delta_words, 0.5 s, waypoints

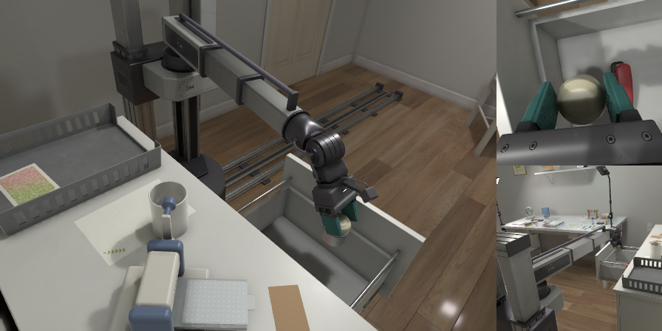R 268 580 526, 35 86 -36, -72 0 -70, 58. Camera 778, 5 63 78, 100 -8 0

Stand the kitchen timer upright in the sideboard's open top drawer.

R left 1 down 77 tipaway 0 close 5
